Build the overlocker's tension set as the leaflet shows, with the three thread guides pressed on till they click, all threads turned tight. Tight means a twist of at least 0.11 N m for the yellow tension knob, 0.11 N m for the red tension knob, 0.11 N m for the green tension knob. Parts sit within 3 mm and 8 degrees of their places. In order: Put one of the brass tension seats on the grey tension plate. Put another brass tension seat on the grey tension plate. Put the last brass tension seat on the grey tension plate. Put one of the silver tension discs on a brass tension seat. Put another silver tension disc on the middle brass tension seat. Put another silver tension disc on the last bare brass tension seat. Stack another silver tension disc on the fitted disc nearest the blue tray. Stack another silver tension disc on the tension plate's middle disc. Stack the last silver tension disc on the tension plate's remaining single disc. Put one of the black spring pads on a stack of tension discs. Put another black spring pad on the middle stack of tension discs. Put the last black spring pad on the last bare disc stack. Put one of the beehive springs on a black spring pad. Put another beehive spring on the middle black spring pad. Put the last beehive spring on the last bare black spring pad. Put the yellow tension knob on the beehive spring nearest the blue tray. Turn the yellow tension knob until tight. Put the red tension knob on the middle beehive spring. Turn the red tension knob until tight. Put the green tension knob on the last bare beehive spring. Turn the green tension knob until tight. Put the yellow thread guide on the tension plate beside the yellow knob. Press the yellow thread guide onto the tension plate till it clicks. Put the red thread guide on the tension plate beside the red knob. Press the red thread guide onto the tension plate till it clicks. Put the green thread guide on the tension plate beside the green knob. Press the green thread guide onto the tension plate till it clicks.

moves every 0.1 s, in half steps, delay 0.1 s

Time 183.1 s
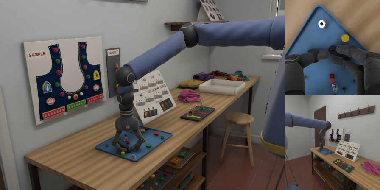C515 R479641527499600500400499497008t500482659i515518661m485507660e561512583

R500488498t500504499i500496498m500498500
R500474498
R500460498e498474498
R504450500500498498500
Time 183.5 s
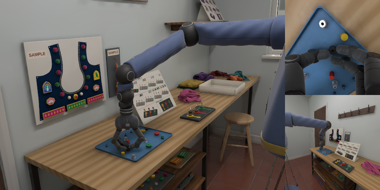C515 R479639527499600500400499497007t500482659i515518661m485506659e561511583

R513440513500496498500
R528440528500494500500
R542442550500490500500
R557458565500488498500e558464549
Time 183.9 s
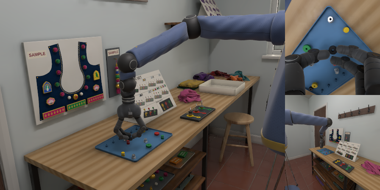C515 R483625532499600500400499493007t500482659i515518661m485505659e566502587

R562474573500488498500e568468554
R566484576500486498500
R568490578500484498500
R568496580500484498500
